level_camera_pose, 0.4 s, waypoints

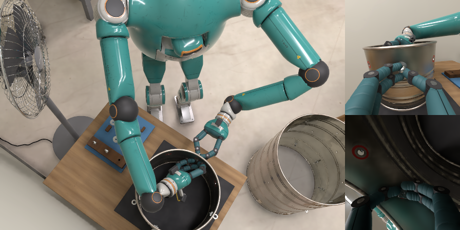R 138 1124 252, 67 43 60, -67 70 24, 5, tips 0 -12 131, 12 6 129, -12 15 130. L 143 1121 279, -56 0 -83, -82 14 55, 0, tips 0 7 143, 12 -9 146, -12 -3 144. Base. Camera 1253, 4 93 36, 100 -4 0
R534781313567543560433570524005t500500500i500500500m500500500 L536780320444500417418514555000t500500500i500500500m500500500 B500500500

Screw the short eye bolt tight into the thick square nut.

R534781313567543560433570524000t500504498m500494497 L535780320444500417433442546027t500518501i500483501m500486502
